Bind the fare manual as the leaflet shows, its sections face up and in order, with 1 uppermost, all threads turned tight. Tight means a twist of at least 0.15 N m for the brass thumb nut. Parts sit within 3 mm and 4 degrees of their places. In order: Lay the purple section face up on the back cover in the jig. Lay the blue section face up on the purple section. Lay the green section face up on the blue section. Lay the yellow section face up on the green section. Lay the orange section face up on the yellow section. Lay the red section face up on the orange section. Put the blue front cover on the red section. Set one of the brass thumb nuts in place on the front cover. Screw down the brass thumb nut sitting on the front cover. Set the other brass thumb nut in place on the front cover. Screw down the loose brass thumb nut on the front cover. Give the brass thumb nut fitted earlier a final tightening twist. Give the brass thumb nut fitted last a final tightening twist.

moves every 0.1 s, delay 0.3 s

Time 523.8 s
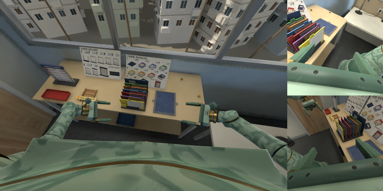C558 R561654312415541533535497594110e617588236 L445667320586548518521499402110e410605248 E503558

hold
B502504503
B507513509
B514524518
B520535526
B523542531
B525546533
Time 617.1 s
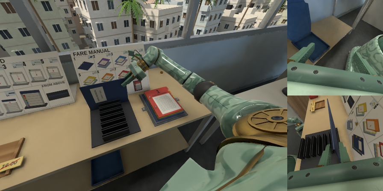C544 R470590361424558470463500593022e563574328 L412673242554548569579499438110e418604157 E463543

R501499499500500500478
hold
hold
hold
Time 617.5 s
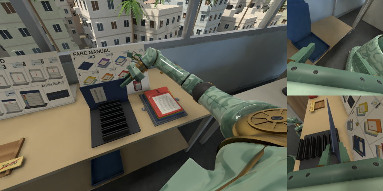C544 R468591360424558470463500593022e562575328 L412673242554548569579499438110e418604157 E463543

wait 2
R507487502
R515475505
R527467509499501501500
R537468514497502502500e520486501
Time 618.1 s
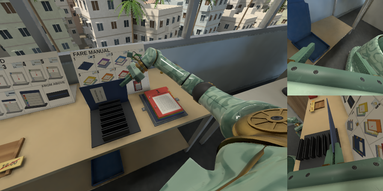C544 R468591360424558470463499593003e562575328 L412673242554548569579499438110e418604157 E463543

R547476518495504502500e524488498
R553486521494505503500
R556491522493505503500
R556493522492506503500
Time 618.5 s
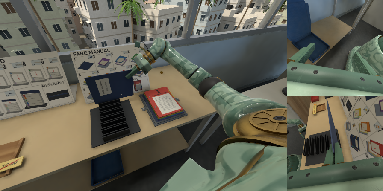C544 R479579365423556470465501594003e568569329 L412673242554548569579499438110e418604157 E463543

R555495517491508504500
R554498511488510505500
R543504501485513507500
R530509491483514508500
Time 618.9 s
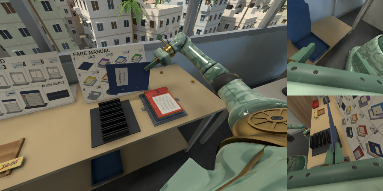C544 R500574373419551471471508595003e580564327 L412673242554548569579499438110e418604157 E463543

R521512484482514508500e533514469
R516512481482514507500e530516466
R515513480482514508500
R515513481482514508500
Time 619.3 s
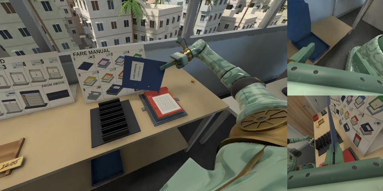C544 R522576375409536478489529595003e594564319 L412673242554548569579499438110e418604157 E463543

R516514481482515508500
R515514481483515508500
R514514482483514508500
R513514482482514508500
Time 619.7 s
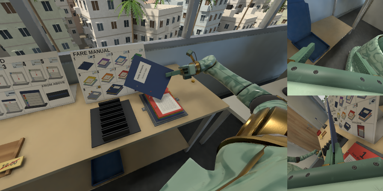C544 R529581367402521492505553585003e606573303 L412673242554548569579499438110e418604157 E463543

R512514483483514508500
R511515483483515509500
R510516483483515509500
R509516484483514508500
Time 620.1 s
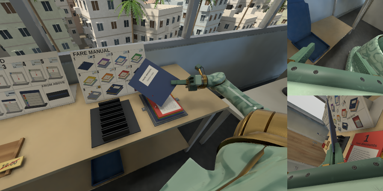C544 R535587359401510512515575565003e610584283 L412673242554548569579499438110e418604157 E463543

R508516484483514508500
R508516483483514509500
R509516483483514509500
R508517485484513507500
